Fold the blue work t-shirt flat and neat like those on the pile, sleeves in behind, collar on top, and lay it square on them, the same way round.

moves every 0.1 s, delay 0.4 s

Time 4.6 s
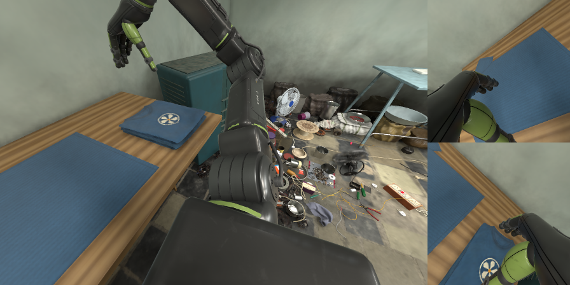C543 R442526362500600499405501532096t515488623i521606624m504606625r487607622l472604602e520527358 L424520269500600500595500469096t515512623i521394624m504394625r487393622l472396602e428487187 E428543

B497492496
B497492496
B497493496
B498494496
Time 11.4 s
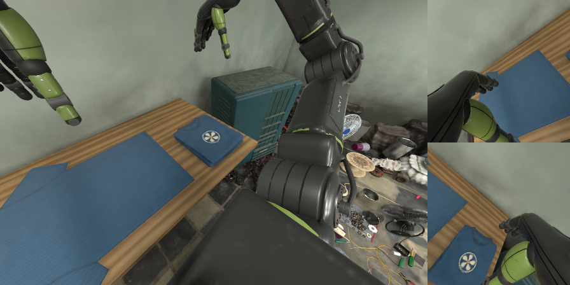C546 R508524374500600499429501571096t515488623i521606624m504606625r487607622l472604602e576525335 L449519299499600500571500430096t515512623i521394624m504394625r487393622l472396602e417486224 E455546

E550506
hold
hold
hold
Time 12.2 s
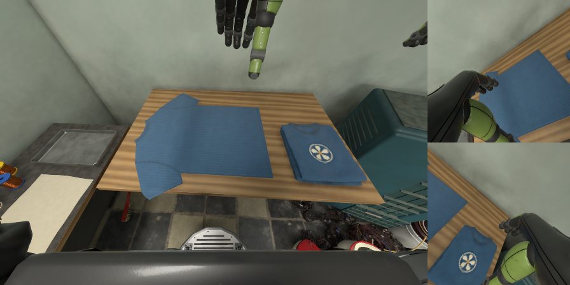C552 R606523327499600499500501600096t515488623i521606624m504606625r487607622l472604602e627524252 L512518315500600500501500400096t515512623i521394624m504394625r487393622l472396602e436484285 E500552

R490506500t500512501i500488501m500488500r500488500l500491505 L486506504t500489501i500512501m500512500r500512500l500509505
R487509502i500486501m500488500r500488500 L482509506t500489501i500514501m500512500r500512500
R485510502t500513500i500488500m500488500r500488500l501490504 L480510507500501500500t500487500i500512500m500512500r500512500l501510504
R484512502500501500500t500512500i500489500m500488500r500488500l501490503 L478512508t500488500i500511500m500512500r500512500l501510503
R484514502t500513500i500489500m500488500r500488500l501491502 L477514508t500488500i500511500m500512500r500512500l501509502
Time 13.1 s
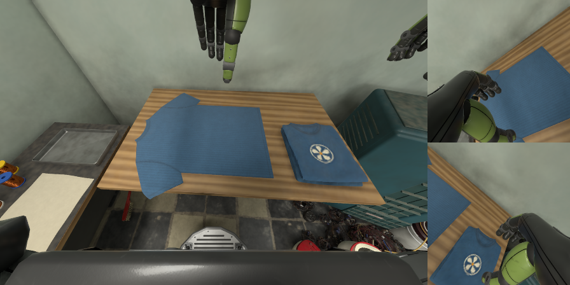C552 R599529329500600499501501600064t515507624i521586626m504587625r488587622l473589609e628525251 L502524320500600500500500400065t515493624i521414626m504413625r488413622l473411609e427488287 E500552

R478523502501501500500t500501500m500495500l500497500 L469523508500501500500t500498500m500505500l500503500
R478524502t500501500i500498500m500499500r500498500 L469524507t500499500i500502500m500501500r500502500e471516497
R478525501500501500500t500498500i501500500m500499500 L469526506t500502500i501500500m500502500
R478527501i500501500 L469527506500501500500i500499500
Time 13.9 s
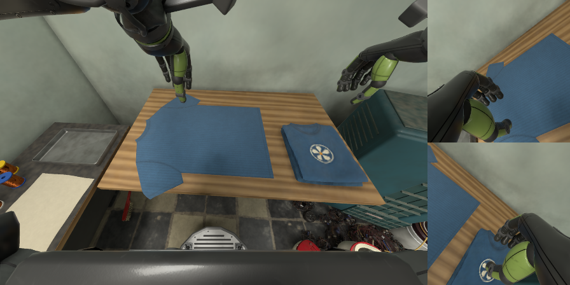C552 R582549331500600499503501600040t515521624i521574625m504576625r488576622l473577609e628529253 L478543327500600500498500400039t515479624i521426625m504424625r488424622l473423609e404501288 E500552

R482533499e498501508 L472534500
R483534499500501500500 L472535499500501500500
R484533499500501500500 L474535498
R485534498 L475535497500501500500
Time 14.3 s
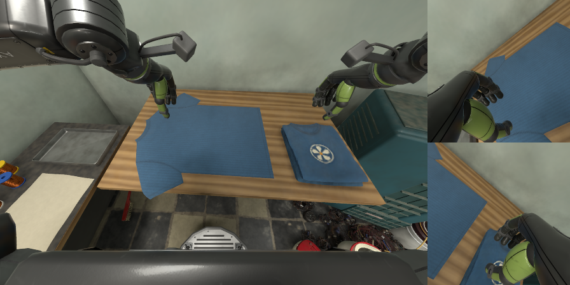C552 R574562332500600499504501600042t515519624i521575625m504575625r488576622l473577609e628529256 L466557329500600500496500400041t515481624i521425625m504425625r488424622l473423609e391511285 E500552

R486534497501501500500 L476535496
R488535496 L477535495500501500500e482522481
R489534496 L479535492e485519481
R489534495 L480535490
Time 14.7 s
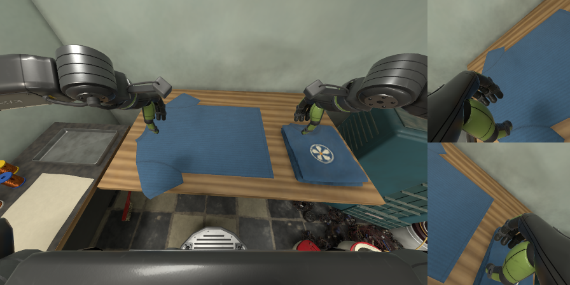C552 R567577332500600500506500600042t515519624i521575625m504575625r488576622l473577609e627529260 L454572330500600500495500400041t515481624i521425625m504425625r488424622l473423609e381523279 E500552

R491535494 L481536486
R491535494 L483536483
R492534494 L485535481
R493532495 L486535481
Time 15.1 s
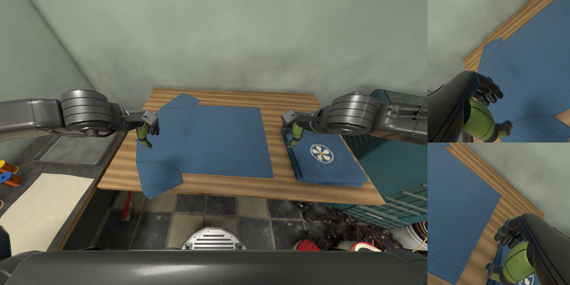C552 R562593330500600500506500600042t515519624i521575625m504575625r488576622l473577609e626532266 L445588327500600500494500400041t515481624i521425625m504425625r488424622l473423609e374533272 E500552

R495531495 L488534483
R497529496 L491532485
R498528497 L494530488
R498526498e498517507 L496528491
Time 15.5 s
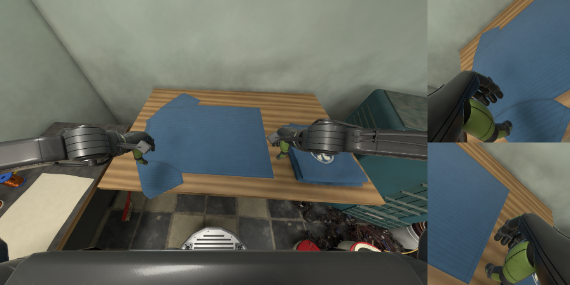C552 R558608328500600500506500600042t515519624i521575625m504575625r488576622l473577609e624536272 L438604321500600500494500400041t515481624i521425625m504425625r488424622l473423609e369542262 E500552

R499523499 L498526495
R500521499 L499524497
R500519499 L500522498
R501517499 L500520499
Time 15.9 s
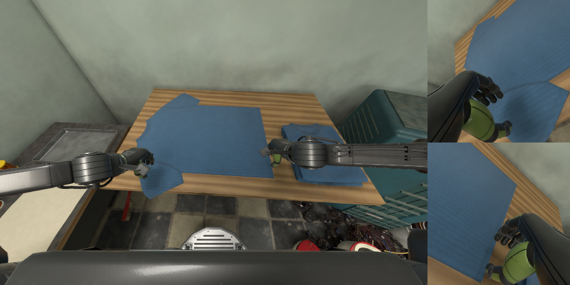C552 R556621327500600500506500600042t515519624i521575625m504575625r488576622l473577609e622542277 L434619315500600500494500400041t515481624i521425625m504425625r488424622l473423609e367547257 E500552

R501514499 L500517499
R500511499 L501514499
R500507499 L501508498
L500502499
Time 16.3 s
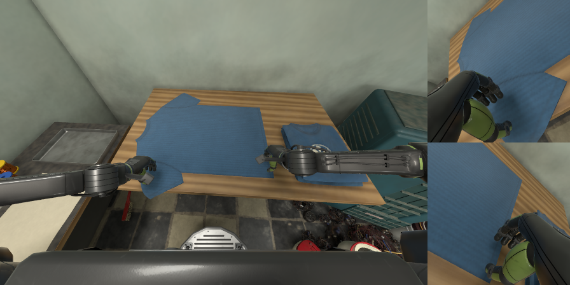C552 R556630327500600500506500600042t515519624i521575625m504575625r488576622l473577609e620548279 L433629315500600500494500400041t515481624i521425625m504425625r488424622l473423609e368550259 E500552

hold
hold
hold
hold
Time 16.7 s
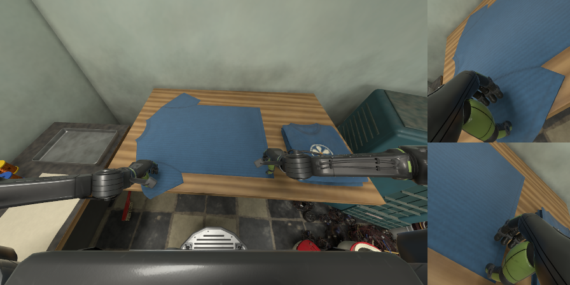C552 R556634327500600500506500600042t515519624i521575625m504575625r488576622l473577609e619550280 L433634314500600500494500400041t515481624i521425625m504425625r488424622l473423609e369553261 E500552

R500498499 L500498499
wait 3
R501500500 L501501500
R501504501 L501504501
R500507501 L501506502500501499500
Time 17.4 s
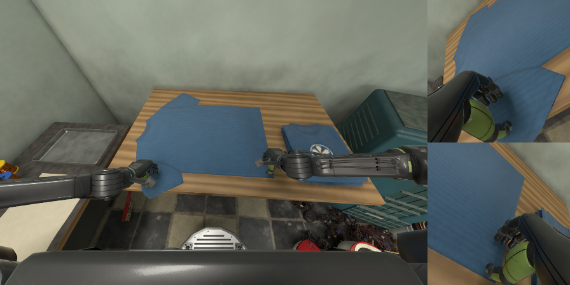C552 R556634327500600500506500600042t515519624i521575625m504575625r488576622l473577609e620550280 L433634315500600500494500400041t515481624i521425625m504425625r488424622l473423609e368553261 E500552

R500507501 L500506502
R500505501 L500506502
R500504500 L500504500
R500503499 L500502499
R501502499 L500502499
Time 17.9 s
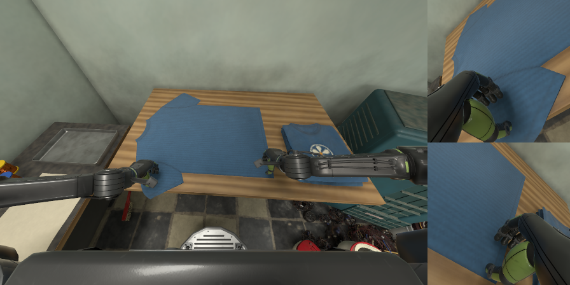C552 R556636327500600500506500600042t515519624i521575625m504575625r488576622l473577609e619551281 L434636315500600500493500400041t515481624i521425625m504425625r488424622l473423609e369553262 E500552

R501502499 L500502499
R500502499 L500502499
R500502499 L500502500
R500502499 L500503500
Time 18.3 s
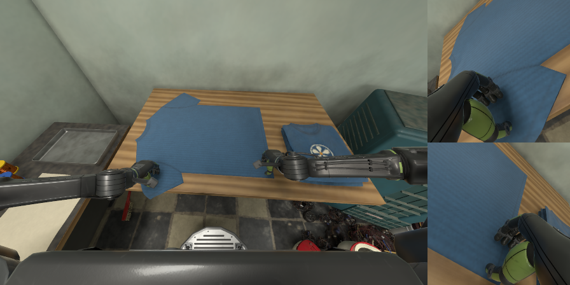C552 R556638328500600500506500600042t515519624i521575625m504575625r488576622l473577609e619553282 L434638316500600500493500400041t515481624i521425625m504425625r488424622l473423609e369555262 E500552

R500503499 L500503499
R500503499 L500502498501499500500
R500502500 L500503498m500499500
R500502500
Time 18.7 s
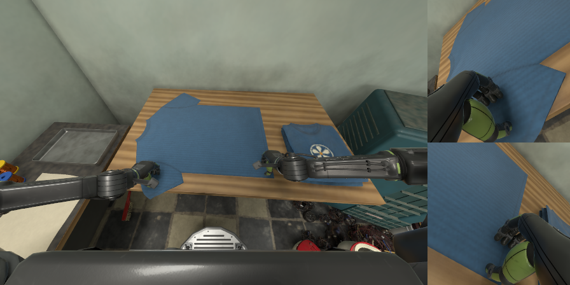C552 R556639328501600500506500600042t515519624i521575625m504575625r488576622l473577609e618553282 L434639316500600499493499400041t515481624i521425625m504425625r488424622l473423609e369558261 E500552

R500502500 Lm500499501
R500503499 Lm500499501
R500503499 L500502499
Lt500500501m500498501
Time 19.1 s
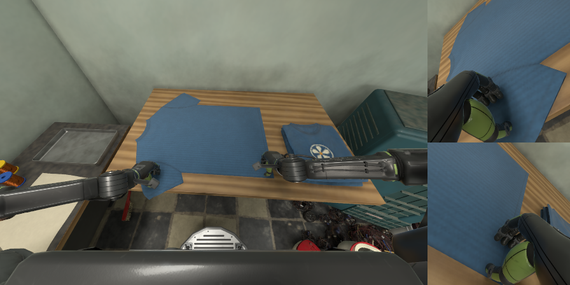C552 R556641328500600500506500600042t515519624i521575625m504575625r488576622l473577609e618554282 L434640316501600500494500400041t515481624i521425625m504426625r488424622l473423609e369562258 E500552

Rt500500501
hold
hold
Lt499501500e501516488
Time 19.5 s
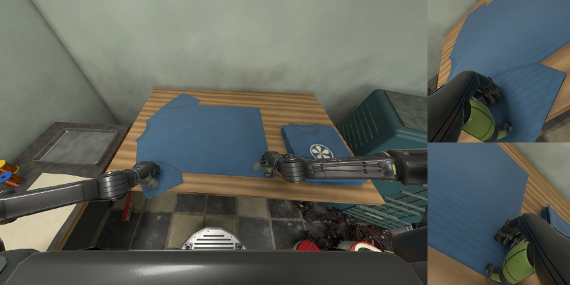C552 R556641328500600501506499600042t515518624i521575625m504575625r488576622l473577609e618555283 L434640317501600501494501400041t515481624i521425625m504425625r488424622l473423609e369564257 E500552

Lm499498501
Rm500501501
hold
Li500500501
Rt501502500m500499501r500499500 Lt500499500m500500501r500501500
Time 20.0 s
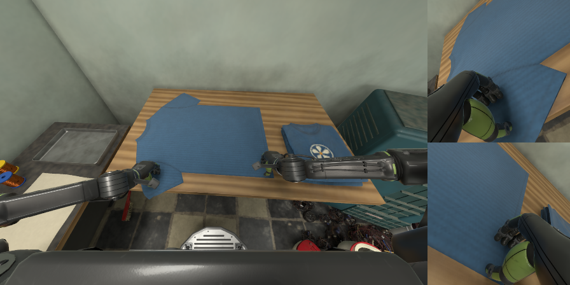C552 R556641328500600500506500600042t515518625i521575625m504575625r488576622l473577609e618554283 L434640317501600501494501400041t515481625i521425625m504425625r488424622l473423609e369566255 E500552

R500503500t500506500i500496500m500495500r500495500l500496500 Lt500494500i500505500m500505500r500505500l500504500
R500503501 L499503500i500507500
R501503501i500495500m500494500r500495500l500496500 L500503501t500494500i500508500m500506500r500505500l500504500
R501502501t501506500i500495500m500495500r500495500l500496500 L500503502t500494500i500507500m500505500r500505500l500504500
R501502502t501506500m500495500r500495500l500495500 L500503501t500494500i500508500m500505500r500505500l500505500
R501502502t500506500i500495500m500494500r500495500 L500502501t500494500i500508500m500505500r500505500
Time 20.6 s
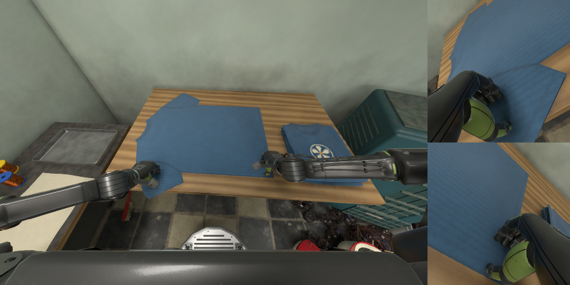C552 R556641328500600501506499600038t515520625i521573625m504573626r488573622l473576609e618554283 L434640317501600501494501400037t515479625i521427626m504427626r488427622l473424609e369568254 E500552

R501503502t500507499i500495500m500494500r500495500l500495500 L500503501t500494499i500508499m500505500r500505500l500505500
R501502502t500507499i500495500m500494500r500495500l500495500 L500503501t500494500i500509499m500505500r500505500l500505500
R501502501t500507499i500495500m500494499r500495500l500495500 L500503500t500494500i500509499m500505500r500505500l500505500
R501502501i500495500m500494500r500495500l500495500 L501503500m500505500r500505500l500505500
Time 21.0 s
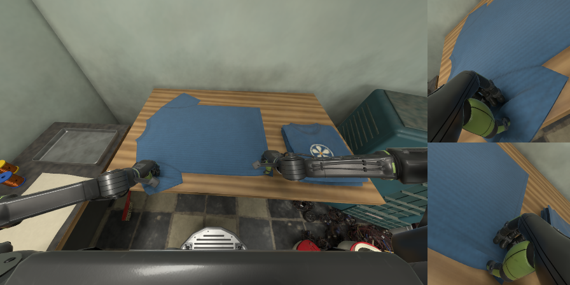C552 R556641329500600500506500600028t515525625i521568625m504567626r488567622l473570609e618554283 L434640318501600501494501400024t515473625i521434626m504433625r488433622l473430609e369568254 E500552

R501502501t500504500i500495500m500495500r500495500l500495500 L501503500t501494499i500507499m500505500r500505500l500505500
R500502501t500504500i500495500m500495500r500494500l500495500 L500503500t501494499i500507499m500505500r500505500l500505500
R500502501t500504500i500495500m500494500r500494500l500494500 L500502501t501494499m500505500r500505500l500506500
R501503501t500505500i500494500m500494500r500494500l500494500 L500502501i500506499m500505500r500505500l500506500
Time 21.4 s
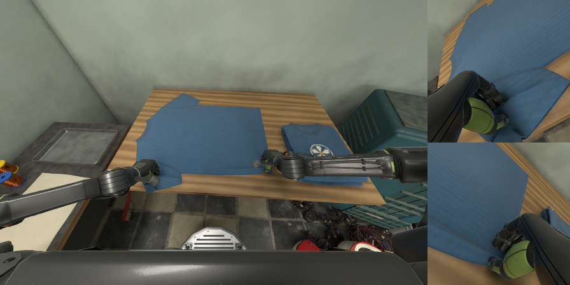C552 R557641330500600501506499600015t515531624i521562625m504561625r488561622l472564609e618554283 L434640319501600501494501400011t514467625i521443626m504440625r488439622l472436609e369568254 E500552

Rt500506500i500494500m500494500r500494500l500494500 L501503500t500496500i500506499m500505500r500505500l500506500
R501502499t500502499i500494499m500494499r500494500l500494500 Lt500499500m500505500r500506500l500506500
Ri500493499m500494499l500494500 Lm500505500r500506500l500506500
Ri500493498m500494499 L500503499t500495499i499504499m500501500
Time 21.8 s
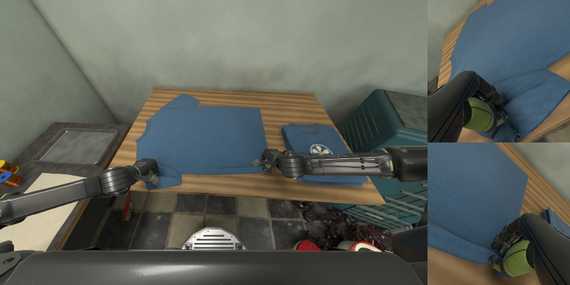C552 R556641331500600501506499600008t515533625i521557626m504555626r488554622l472558609e617554284 L434640320501600501494501400001t515462625i521448626m504446625r488445622l472442609e370569255 E500552

Rt501515496m500497498 Lt502476491i498512495m501504497
Rt503532488i498487494m501494496 L500502498t505461481i497520490m501508495
R500503498t506546476i497480488m501491493 Lt507453472i496527486m501512493
Rt507546474i498477487m501489493
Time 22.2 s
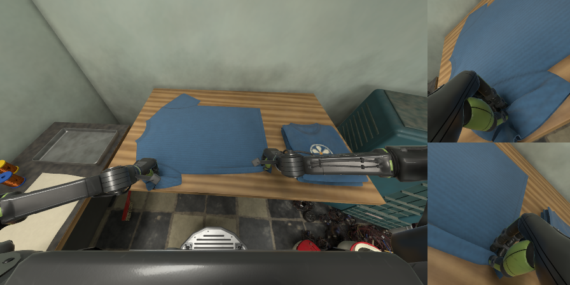C552 R557641332500600501506499600003t515532625i521551626m504549626r488548622l472550610e617554284 L434640320501600501494501400000t515464625i522451625m504451626r488452622l472450610e370569255 E500552

Li496527485
Rm501487493
hold
hold
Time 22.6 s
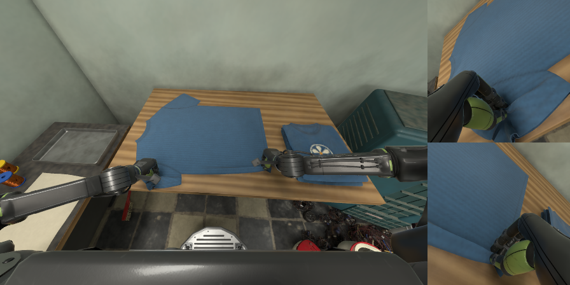C552 R556641332500600501506499600000t514537624i520551625m503550625r488547622l472549609e617554284 L434640320501600500494500400000t514460625i522450626m505450625r488453622l472451609e370569255 E500552

hold
hold
hold
hold
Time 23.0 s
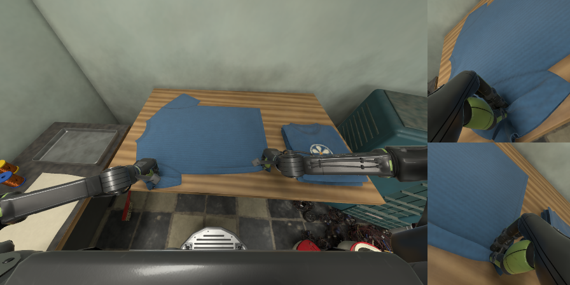C552 R556641332500600501506499600000t515538624i521552626m506551625r488547622l472549609e617554284 L434640320501600500494500400000t514460624i522449626m505450625r488453622l472451609e370569255 E500552

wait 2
R502501500 L500498500
R502499500 L500493501500501501500
R501496500 L501489503
R501494500 L502485505
R501492501 L501483506
R501491502499500501500 L501481508
R501490503 L501480510
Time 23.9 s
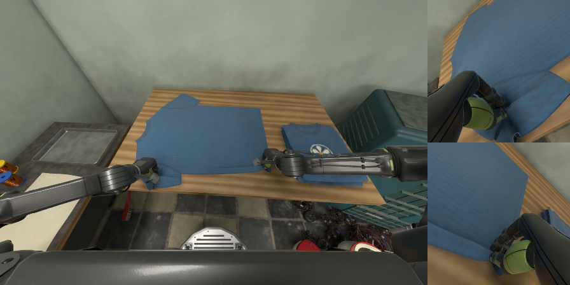C552 R557641331500600500506500600000t515538624i521552626m506551625r488547622l472549609e617554283 L434638320500600500493500400000t514460624i522449626m505450625r488453622l472451609e370568255 E500552

R501490504 L501479513
R501490506 L501478518500500501500
R501489508 L502478521
R501490511 L502479524
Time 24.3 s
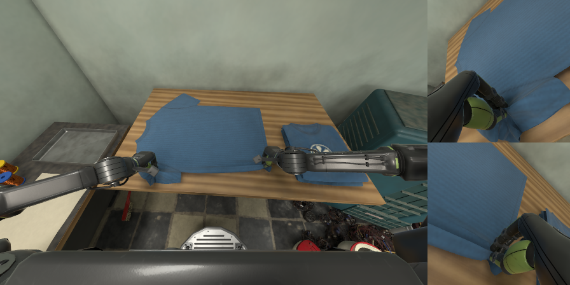C552 R557637332500600499506501600000t515538624i521552626m506551625r488547622l472549609e618552283 L434631323500600500493500400000t514459624i522449626m505450625r488453622l472451609e369567256 E500552

R501491511 L503481526
R501493511 L502485526
R501494510e495495506 L502489524
R501496509e496493506 L502492521
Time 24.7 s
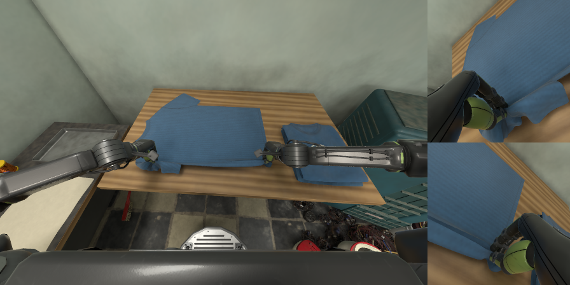C552 R557633335500600499506501600000t515538624i521552626m506551625r488547622l472549609e618550282 L435622331499600500493500400000t514459624i522449626m505450625r488453622l472451609e371566261 E500552

R501496508e496496505 L502493520
R501497507 L501495518
R500497507 L501496516
R500498506 L501497513
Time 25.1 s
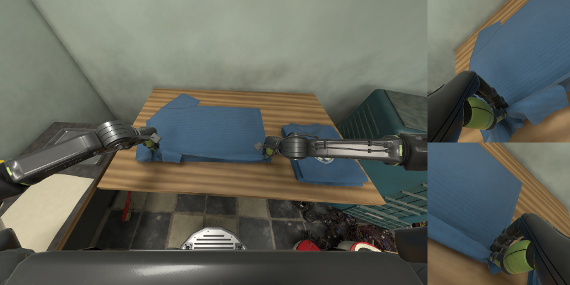C552 R557631340500600499506501600000t515538624i521552626m506551625r488547622l472549609e617548284 L436616342499600500493500400000t514459624i522449626m505450625r488453622l472451609e374567268 E500552

R500499504 L501498510
R501499502 L501499505
hold
hold
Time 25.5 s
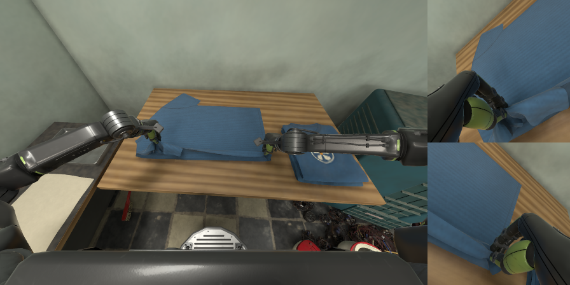C552 R558630344500600499506501600000t515538624i521552626m506551625r488547622l472549609e616547285 L436615350499600500493500400000t514459624i522449626m505450625r488453622l472451609e377568273 E500552

hold
L499499499
hold
hold
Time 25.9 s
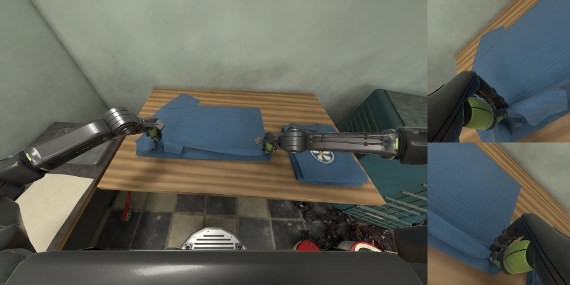C552 R558630345500600499506501600000t515538624i521552626m506551625r488547622l472549609e616547286 L436614352499600500493500400000t514459624i522449626m505450625r488453622l472451609e378569275 E500552

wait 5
R500499501 L501499504
R500499502 L501499508
R500500504 L501500512
R500500505500501500500 L501502515
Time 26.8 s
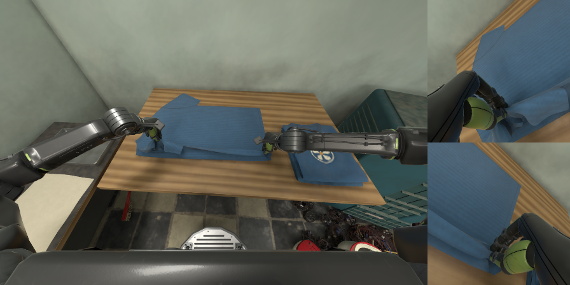C552 R558630345500600499506501600000t515538624i521552626m506551625r488547622l472549609e616547286 L436614352499600500493500400000t514459624i522449626m505450625r488453622l472451609e378569275 E500552

R500500505 L501503517
R500500506501500499500 L501503519500499500500
R500501507 L501505519
R500501507 L501507520
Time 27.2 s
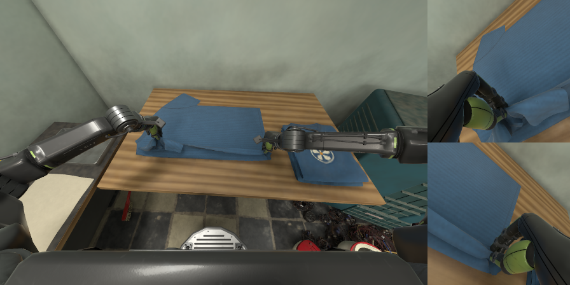C552 R558630346500600499506501600000t515538624i521552626m506551625r488547622l472549609e615547286 L436615356499600500493500400000t514459624i522449626m505450625r488453622l472451609e379569277 E500552

R501502507 L501510521
R501503507 L501513521
R501504508 L501516519
R500504507 L501517517
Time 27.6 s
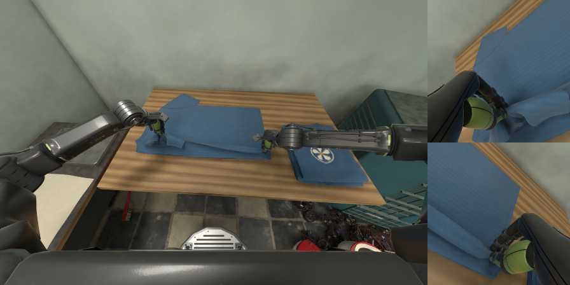C552 R558631349501600500507500600000t515538624i521552626m506551625r488547622l472549609e614547288 L437617364499600499494499400000t514459624i522449626m505450625r488453622l472451609e384571282 E500552

R500505506 L501517514
R500505504 L501515511
R501504503 L501514509
R500503502 L501513507
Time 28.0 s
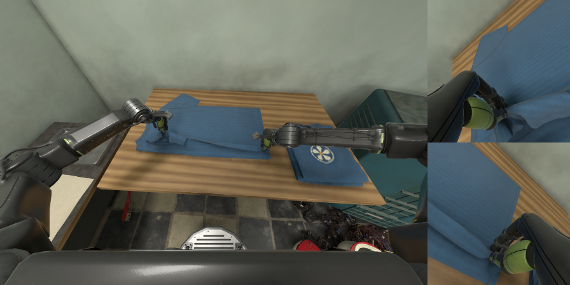C552 R558633353501600500507500600000t515538624i521552626m506551625r488547622l472549609e612548289 L437622373500600499494499400000t514459624i522449626m505450625r488453622l472451609e389573287 E500552

R500503502 L500512505
R500503502 L500510503
R500502501 L500508502
R500502500 L500506501
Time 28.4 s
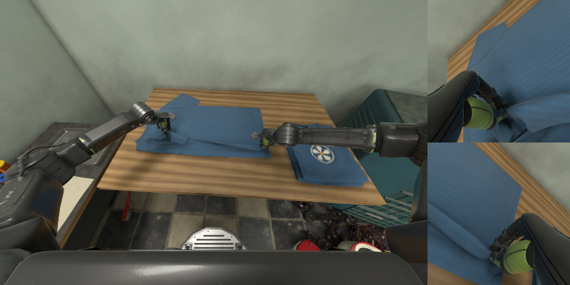C552 R558635355501600500507500600000t515538624i521552626m506551625r488547622l472549609e611549291 L438630379500600499493499400000t514459624i522449626m505450625r488453622l472451609e394576290 E500552

hold
L500500499
hold
hold
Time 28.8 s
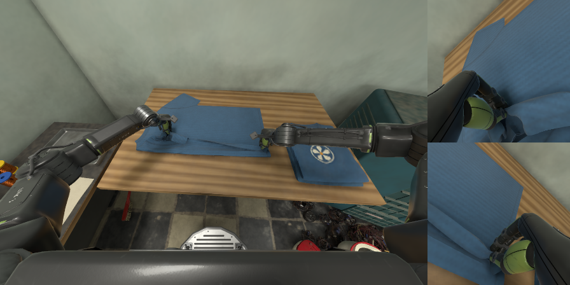C552 R558637356500600500507500600000t515538624i521552626m506551625r488547622l472549609e610550291 L437635381499600500494500400000t514459624i522449626m505450625r488453622l472451609e396578291 E500552

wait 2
Rt505537480i498480490m499490494r499503500l500503500 L500499499t506463479i497522489m499508495r499497500l500497500
R500500499t502514493i500498497m498505498r499512501l498513501 L500500499t503487493i499503497m499494499r499488501l498487501
R500501499t500488500i500520501m498520501r499522502l499525501 L500501499t501514500i499482500m499483501r500479501l498477501
R500501499t499479501i499519501m498524501r500522500l500521500 L500501499t501523501i500477500m500480501r500478501l500479500
R500501500t499473501i499522499m499521500r501514499 L500501500t501528501i499476499m500483500r501486499
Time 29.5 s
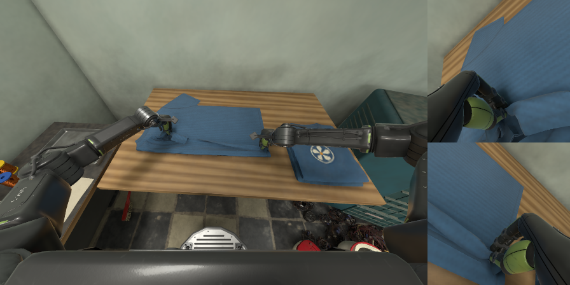C552 R558637356501600500507500600000t515538624i521552626m506551625r488547622l472549609e610551292 L438636381499600500494500400000t514459624i522449626m505450625r488453622l472451609e396579291 E500552

R500501502t500485501i500510499m500509500r501509498l502508499 L500501502t500516500i500487499m500489499r501491499l501492499
R500500503t500495500i500504499l501505499e496499504 L500501503t500505500i500497500m500494500r500494499l501495499
R500500504t500501500m500499500e496499504 L500500504
R500499504i500499500e496499504 L500500504
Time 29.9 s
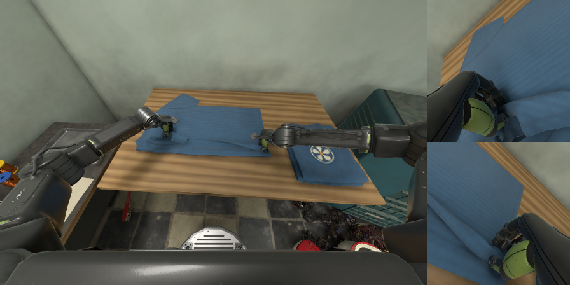C552 R558638356501600500507500600028t515527624i521569627m504571626r487569623l471572610e610551292 L438636381499600500494500400025t515473624i521432626m504433626r487432623l471429610e397579291 E500552

R500500504e496499504 L501500505t500499500
R500499505 L501498505
R501499505 L501498505t500498500
R501498506 L500499506
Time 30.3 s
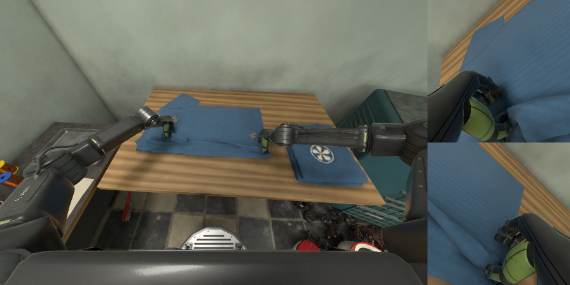C552 R558639358501600500507500600043t515518624i521576625m504576625r487575621l472577609e609551293 L438637383500600500494500400043t515483624i521425626m504425625r487425622l472423609e398579292 E500552

R500498506 L500499506
R500499506 L500499506
R500499506 L500499507
R500499506 L501499507
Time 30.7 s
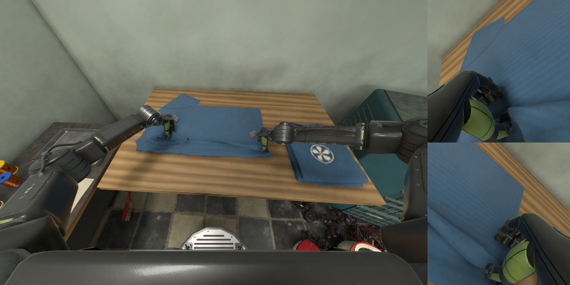C552 R559639361501600500507500600042t515518624i521575625m504575625r487575621l472577609e608551294 L438637386500600500494500400042t515482624i521425626m504424625r487424622l472423609e400579294 E500552

R501499506 L501499506
R501499506 L500499507
R500499507 L500499507
R500498507 L501499507
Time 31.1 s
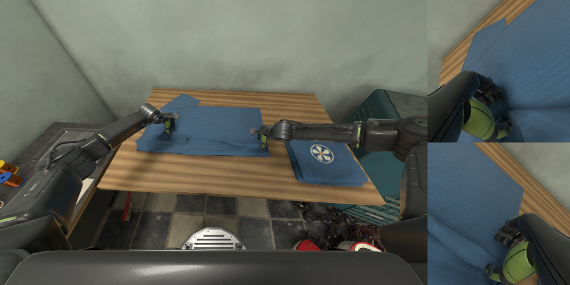C552 R559639364501600500507500600042t515518624i521575625m504575625r487575621l472577609e606551295 L438638389500600500494500400041t515481625i521425626m504424625r487424622l472423609e403579296 E500552

R500499507 L501499507
R500498508 L500499507
R500499507 L500498508
R501498507 L500498508t500501500
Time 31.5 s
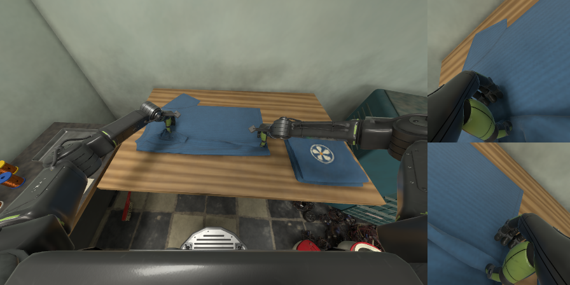C552 R559639367500600500507500600042t515518624i521575625m504575625r487575621l472577609e605551296 L438638392500600500494500400041t515481625i521425626m504424625r487424622l472423609e406578298 E500552

R501499507 L501499508
R501499508 L501499507
R500498508 L501498507
R500494507e494496505 L500494507
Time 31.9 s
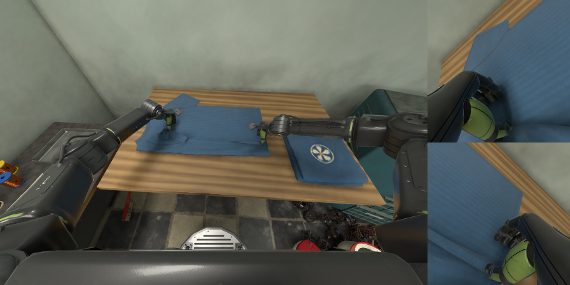C552 R559639370501600500507500600042t515518624i521575625m504575625r487575621l472577609e603551298 L438637396500600500494500400041t515481625i521425626m504424625r487424622l472423609e409578300 E500552

R500489506e495492504 L500489507
R500482505 L500482506
R500475505 L500476505
R501471504 L500471504
